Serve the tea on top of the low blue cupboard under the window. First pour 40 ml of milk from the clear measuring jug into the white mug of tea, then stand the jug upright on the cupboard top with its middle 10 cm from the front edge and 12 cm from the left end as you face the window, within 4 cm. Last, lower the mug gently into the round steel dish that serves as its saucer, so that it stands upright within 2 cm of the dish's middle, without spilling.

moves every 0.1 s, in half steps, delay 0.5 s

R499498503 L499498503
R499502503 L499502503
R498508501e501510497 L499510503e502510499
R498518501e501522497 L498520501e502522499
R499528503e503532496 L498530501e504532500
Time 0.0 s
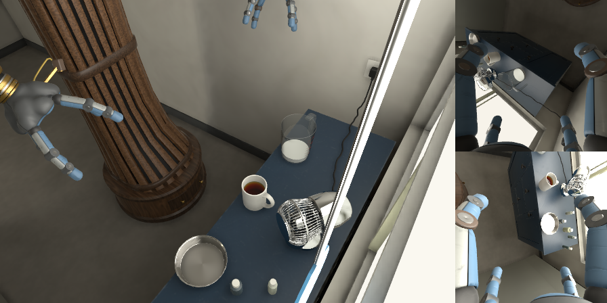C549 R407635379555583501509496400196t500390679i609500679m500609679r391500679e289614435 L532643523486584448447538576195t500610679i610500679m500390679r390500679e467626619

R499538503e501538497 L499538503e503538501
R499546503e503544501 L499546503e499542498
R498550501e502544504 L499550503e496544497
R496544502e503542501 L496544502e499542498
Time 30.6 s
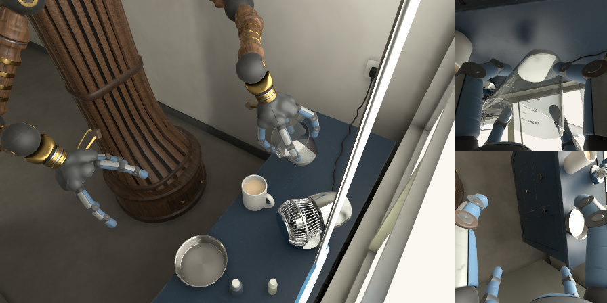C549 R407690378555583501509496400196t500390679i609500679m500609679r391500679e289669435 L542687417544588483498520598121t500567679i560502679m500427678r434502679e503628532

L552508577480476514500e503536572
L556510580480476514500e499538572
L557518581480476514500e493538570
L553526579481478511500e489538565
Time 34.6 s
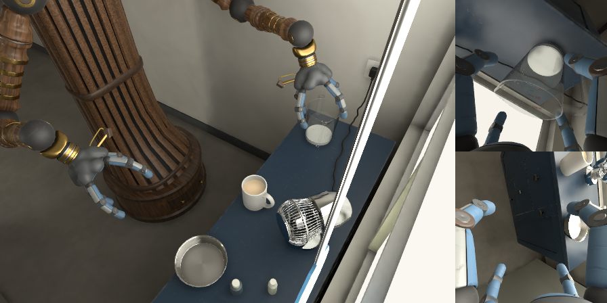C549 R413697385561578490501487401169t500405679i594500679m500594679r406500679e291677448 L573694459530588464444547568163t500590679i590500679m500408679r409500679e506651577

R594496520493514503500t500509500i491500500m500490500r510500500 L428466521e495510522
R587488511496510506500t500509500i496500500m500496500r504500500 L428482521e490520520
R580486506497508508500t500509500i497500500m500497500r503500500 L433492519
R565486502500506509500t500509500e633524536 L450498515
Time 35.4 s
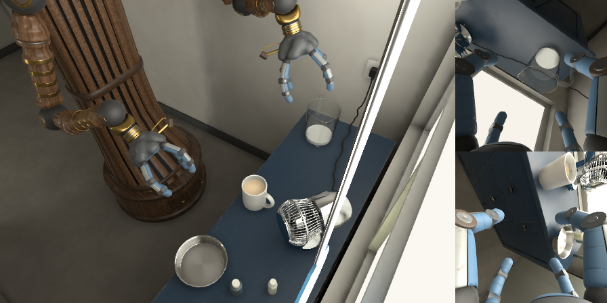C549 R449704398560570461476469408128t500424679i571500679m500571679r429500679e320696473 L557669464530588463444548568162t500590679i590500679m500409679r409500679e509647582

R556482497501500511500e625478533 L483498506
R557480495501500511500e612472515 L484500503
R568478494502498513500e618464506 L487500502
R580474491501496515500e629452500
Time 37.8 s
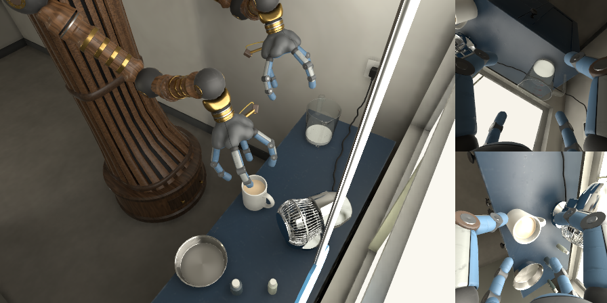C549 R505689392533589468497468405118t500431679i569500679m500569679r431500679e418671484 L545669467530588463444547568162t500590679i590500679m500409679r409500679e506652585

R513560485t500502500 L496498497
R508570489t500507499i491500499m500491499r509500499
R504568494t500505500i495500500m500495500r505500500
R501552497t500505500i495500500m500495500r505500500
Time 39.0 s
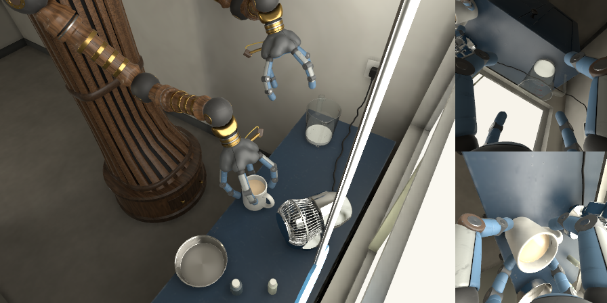C549 R509711389533589468497468405089t500445678i554500678m500554678r446500678e414675482 L545669467530588463444547568162t500590679i590500679m500409679r409500679e506652585

Rt500505500i495500500r505500500
Rt500505500
Rt500501500i499500500m500498500r502500500
Rt500506498i491500498m500490498r509500498
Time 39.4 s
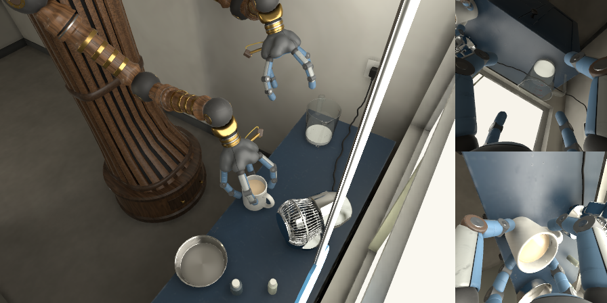C549 R509711389533589468497468405088t500448679i553500679m500556679r448500679e414675483 L545669467530588463444547568162t500590679i590500679m500409679r409500679e506652585

Rt500512495i483500494m500482495r517500494
Rt500515494i478500492m500479493r522500492
Rm500481494
Rr521499493
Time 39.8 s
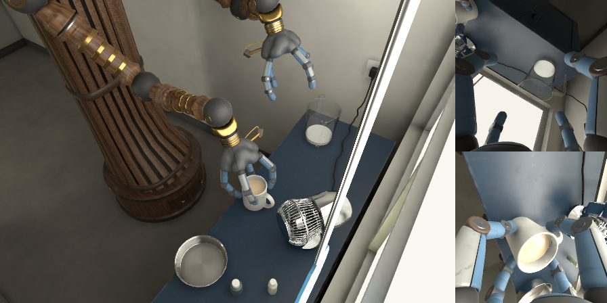C549 R509711389533589469497468405084t500452679i550500679m500555679r450500679e414675483 L545669467530588463444547568162t500590679i590500679m500409679r409500679e506652585

Ri481499494
Rt500513496
hold
hold
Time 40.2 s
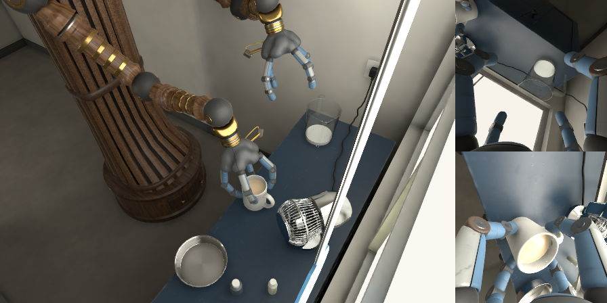C549 R509711389533589469497468405078t500454678i548500678m500551678r452501679e414675483 L545669467530588463444547568162t500590679i590500679m500409679r409500679e506652585

hold
hold
R498496501
hold
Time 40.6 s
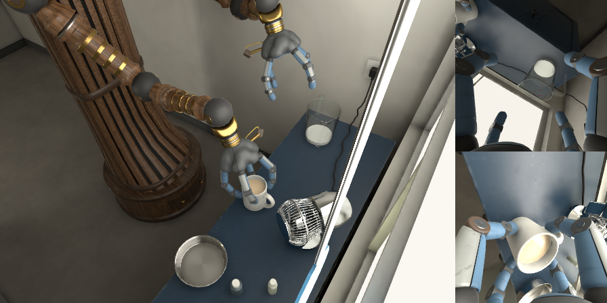C549 R509711389533589469497468405078t500454678i548500678m500551678r452501679e414675483 L545669467530588463444547568162t500590679i590500679m500409679r409500679e506652585

hold
hold
R496488500
R496480500m499482495r521498493
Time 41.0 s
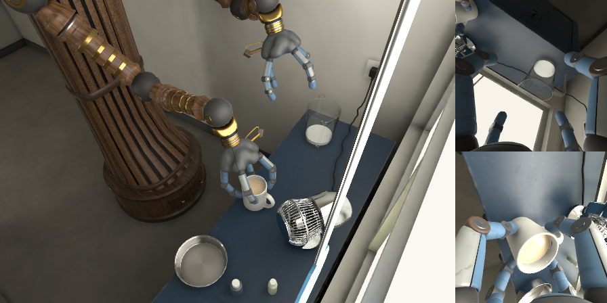C549 R509711389533589469497468405078t500453678i548500678m500551678r452501679e414675483 L545669467530588463444547568162t500590679i590500679m500409679r409500679e506652585

R494464496
R490454494
R483442484
R475438470
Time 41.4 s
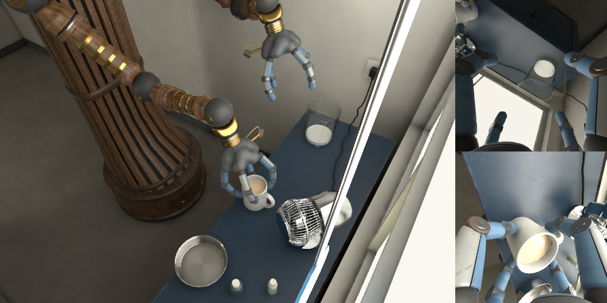C549 R509711389533589469497468405078t500453678i548500678m500551678r452500679e414674483 L545669467530588463444547568162t500590679i590500679m500409679r409500679e506652585

R462442454
R453454443
R447468435
R444478434
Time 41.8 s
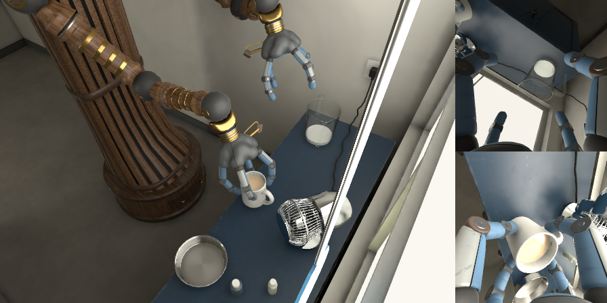C549 R508703388533589469497468405078t500453679i547500678m499550678r451499679e415673482 L545669467530588463444547568162t500590679i590500679m500409679r409500679e506652585

R443484432500500500500
R443490432e505486460
R443496432501502502500e505486460
R443498432e501488455
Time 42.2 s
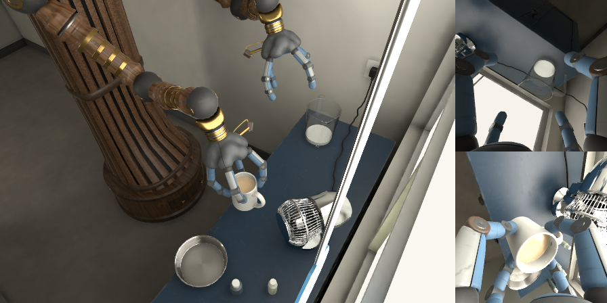C549 R499693377533589469497468405078t500453679i547500678m499550678r451499679e418671477 L545669467530588463444547568162t500590679i590500679m500409679r409500679e506652585

R443500432500500500500t500515495m500484495r522499492e496490455
R444500434
R448504438
R454508446
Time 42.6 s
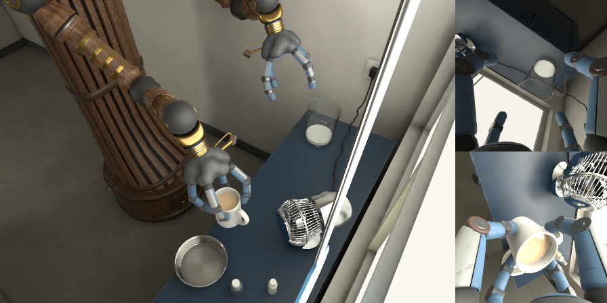C549 R487691362533589469497468405078t500453679i547500678m499550678r451499679e418669469 L545669467530588463444547568162t500590679i590500679m500409679r409500679e506652585

R462510458500500500500
R472510469
R482506480
R489504490i481498494m501484496
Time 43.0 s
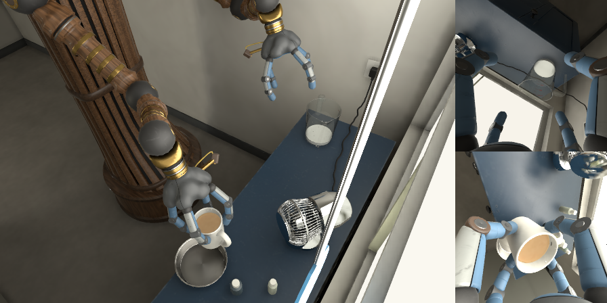C549 R475692347532590470497469405078t500453679i547500678m499550678r451499679e416667460 L545669467530588463444547568162t500590679i590500679m500409679r409500679e506652585

R492500497
hold
hold
hold
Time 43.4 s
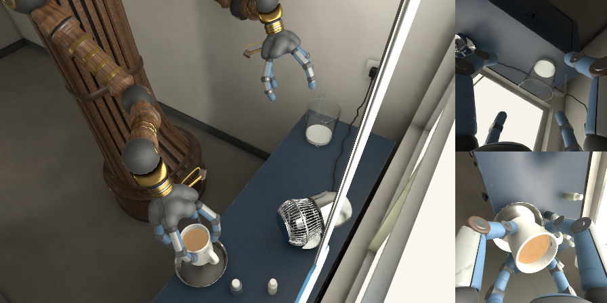C549 R468695338532590470498470405078t500453679i547500678m499550678r451499679e414667453 L545669467530588463444547568162t500590679i590500679m500409679r409500679e506652585

hold
hold
R499496503
hold
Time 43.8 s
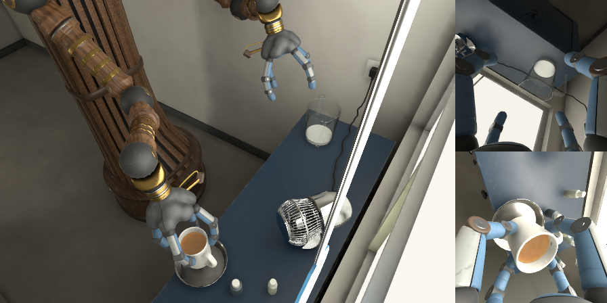C549 R467696337532590470497469405078t500453679i547499678m500550678r451499679e413667452 L545669467530588464444547568162t500590679i590500679m500409679r409500679e506652585

R499494503
hold
hold
hold
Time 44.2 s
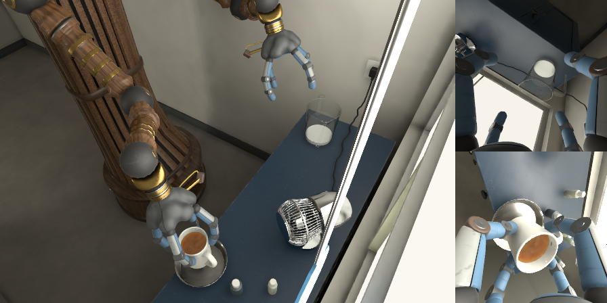C549 R467696337532590470497469405078t500453679i547499678m500550678r451499679e413667452 L545669467530588464444547568162t500590679i590500679m500409679r409500679e506652585

hold
hold
hold
hold
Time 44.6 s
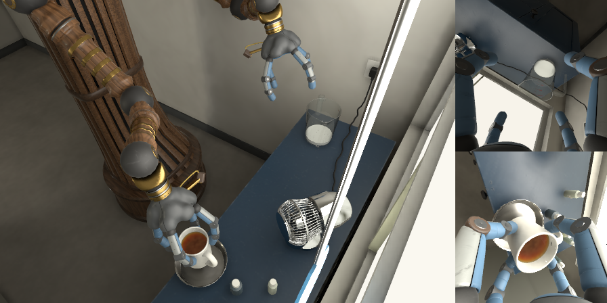C549 R467696338532590470497469405078t500453679i547499678m500550678r451499679e413667452 L545669467530588464444547568162t500590679i590500679m500409679r409500679e506652585

R497500504
R499506503
R498516501
R496522502
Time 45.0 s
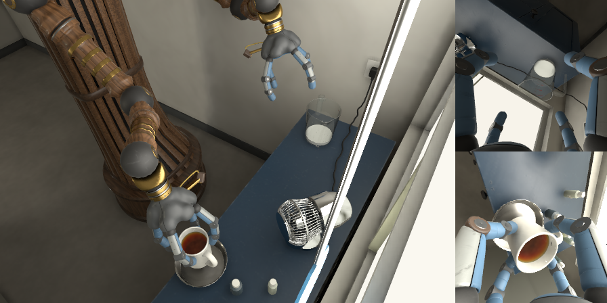C549 R467696338532590470497469405078t500453679i547499678m500550678r451499679e413667452 L545669467530588464444547568162t500590679i590500679m500409679r409500679e506652585

R496528502501500502500
R499526503
R499520503
R497512504m499484496r522498492
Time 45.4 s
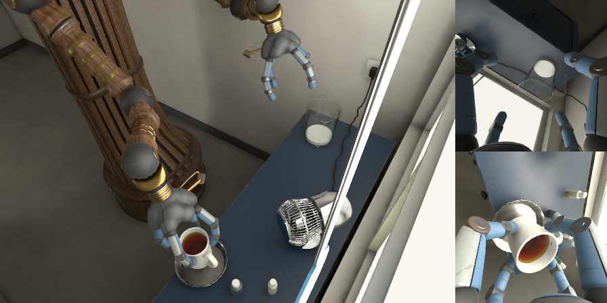C549 R467698338532590470497469405078t500453679i547499678m500550678r451499679e413667453 L545669467530588464444547568162t500590679i590500679m500409679r409500679e506652585

R496506502
R496502502
hold
R498498501
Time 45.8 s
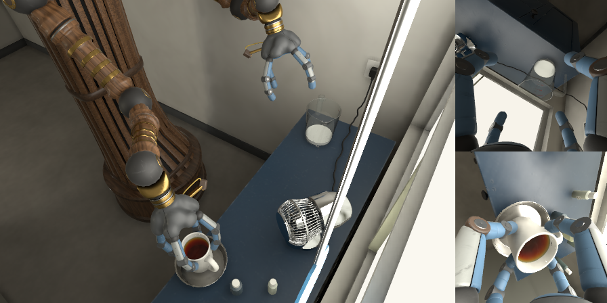C549 R467705338531590471498470405078t500453679i547499678m500550678r451499679e412669453 L545669467530588464444547568162t500590679i590500679m500409679r409500679e506652585

R498498501
hold
hold
R498498501
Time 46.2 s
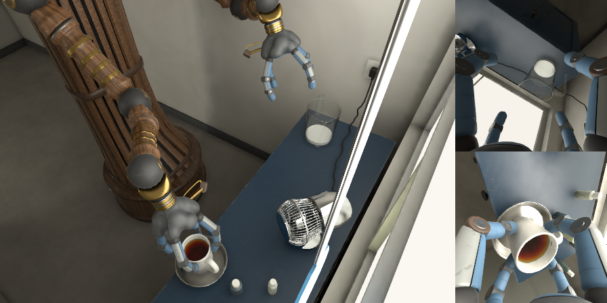C549 R467707338531590470498470405078t500453679i547499678m499550678r451499679e411670454 L545669467530588463444547568162t500590679i590500679m500409679r409500679e506652585

R498496501
hold
hold
Ri482498494m500485496
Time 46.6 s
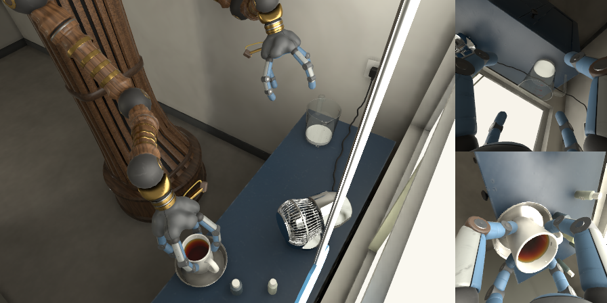C549 R467707338531590470498470405078t500453679i547499678m499550678r451499679e411670454 L545669467530588463444547568162t500590679i590500679m500409679r409500679e506652585

R498498501t499513495i485498495m500487496r520498493
Rt500505499i493499499m500495499r508499498
Rt500499500i500500501m499500500r499500500
Rt500499500i501500500m500501500r499500500
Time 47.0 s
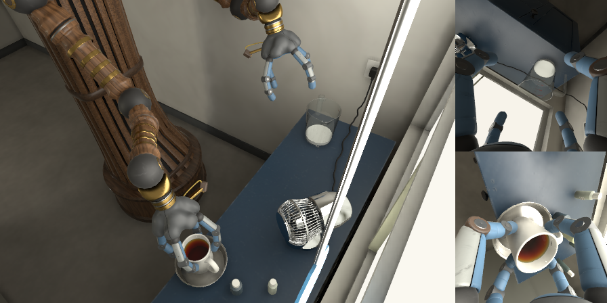C549 R467707338531590471498470405078t500453679i547499678m499550678r451499679e411670454 L545669467530588463444547568162t500590679i590500679m500409679r409500679e506652585

Rt500499500i501500500m500502500r498500500
Rt500499500i502500499m500503500r498500500
Rt500497500i504501500m500504500r497500500
Rm500503500
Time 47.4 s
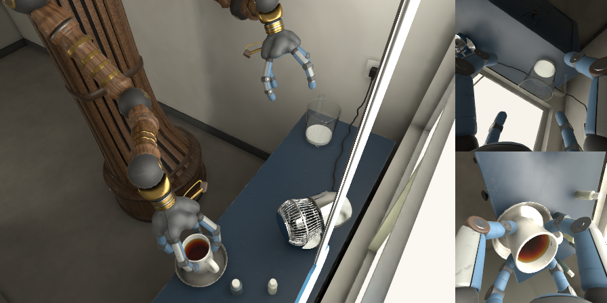C549 R467707338531590470498470405079t500452679i548499679m500550678r451499679e411670454 L545669467530588463444547568162t500590679i590500679m500409679r409500679e506652585

Rt500497500m500501500
Rm500499500r499501500
Ri501500500
Ri501500500
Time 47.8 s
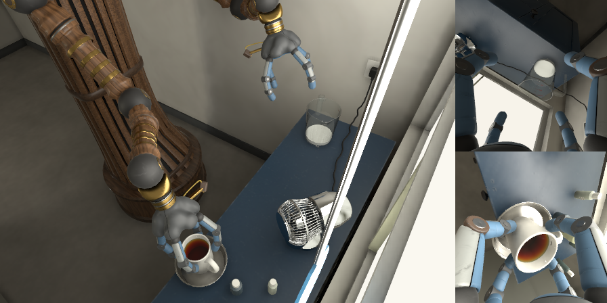C549 R467707338531590470498470405084t500450679i550499679m499553678r448499679e411670453 L545669467530588463444547568162t500590679i590500679m500409679r409500679e506652585

hold
Rm501500500
hold
hold
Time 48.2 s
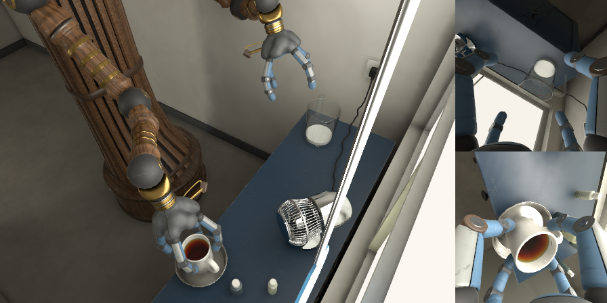C549 R467707338531590470498470405089t500446679i553500679m499555678r446499679e411670453 L545669467530588463444547568162t500590679i590500679m500409679r409500679e506652585

R498488501t500498499i502500500m500502500r498500499
R498476501t500493499i508500500m500507500r493500499
R498458501t500487500i513500500m500513500r487500500
R496442502t500486500i514500500m500514500r486500500
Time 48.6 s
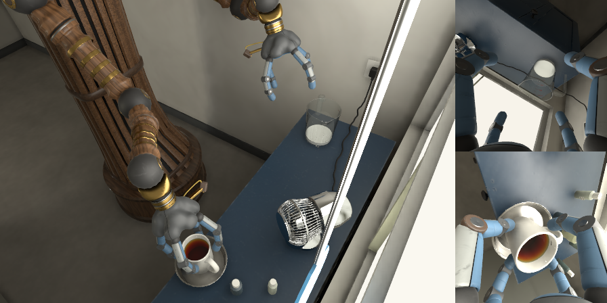C549 R467707338531590470498470405089t500446679i553500679m500554678r446500679e411670453 L545669467530588463444547568162t500590679i590500679m500409679r409500679e506652585

R491424509
R484416521
R466424541
R451438559
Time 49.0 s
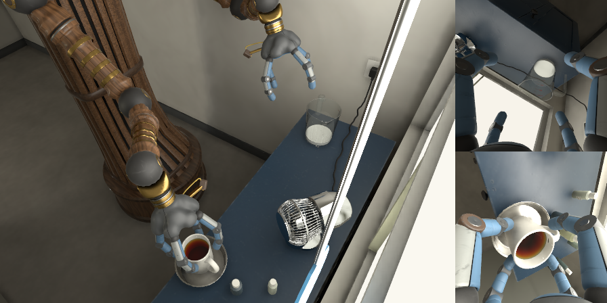C549 R467704338531590470498470405096t500442678i557500679m500558678r442500678e411669453 L545669467530588463444547568162t500590679i590500679m500409679r409500679e506652585

R442450568
R442454568e490520534
R447464561501500502500e491516528
R456472552
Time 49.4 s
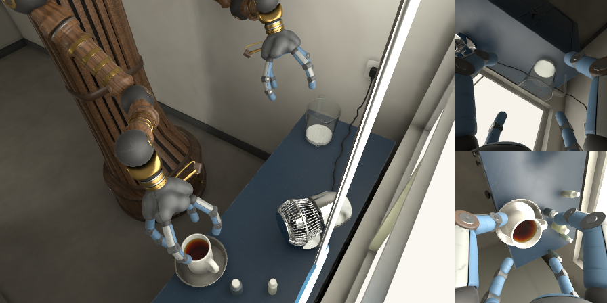C549 R465687341531590470498469405120t500430679i569500679m500569678r431500678e414666453 L545669467530588464444547568162t500590679i590500679m500409679r409500679e506652585

R467480538
R479486526
R489494514
hold
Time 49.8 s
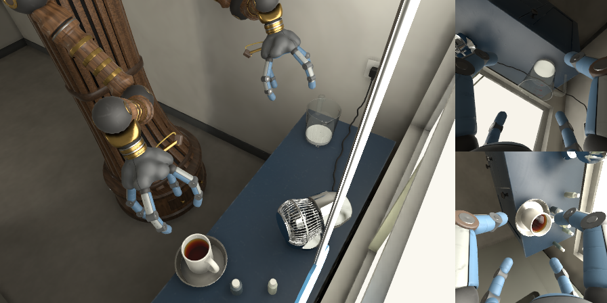C549 R453676355532590469497468405120t500430679i569500679m500570678r431500678e411671460 L545669467530588463444547568162t500590679i590500679m500409679r409500679e506652585

hold
hold
hold
hold
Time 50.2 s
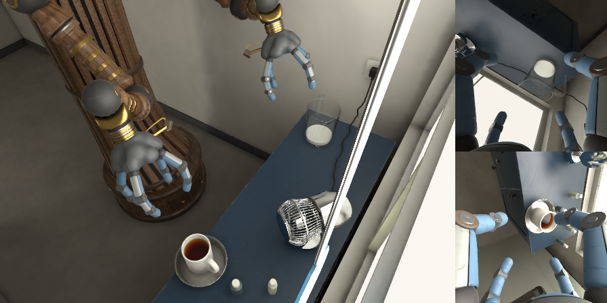C549 R447672363531590469497469405120t500430679i569500679m500570678r431500678e409674463 L545669467530588463444547568162t500590679i590500679m500409679r409500679e506652585

hold
hold
hold
hold
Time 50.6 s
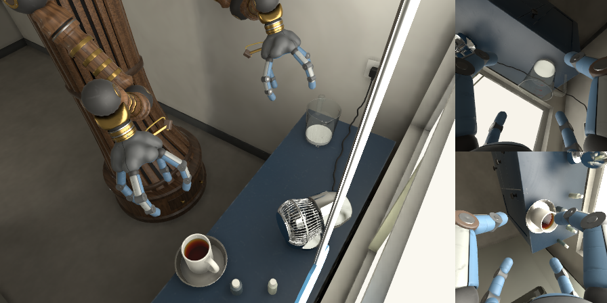C549 R447672363531590470498469405120t500430679i569500679m500570678r431500678e409674463 L545669467530588463444547568162t500590679i590500679m500409679r409500679e506652585

hold
hold
hold
hold
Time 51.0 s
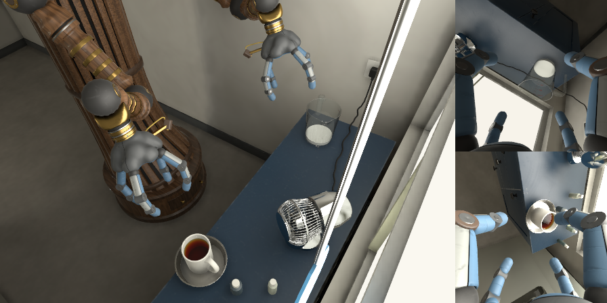C549 R447672363531590470498469405120t500430679i569500679m500570678r431500678e409674463 L545669467530588463444547568162t500590679i590500679m500409679r409500679e506652585

hold
hold
hold
hold
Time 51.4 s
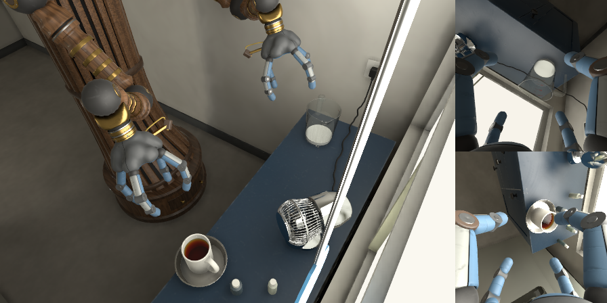C549 R447672363531590470498469405120t500430679i569500679m500570678r431500678e409674463 L545669467530588463444547568162t500590679i590500679m500409679r409500679e506652585

hold
hold
hold
hold
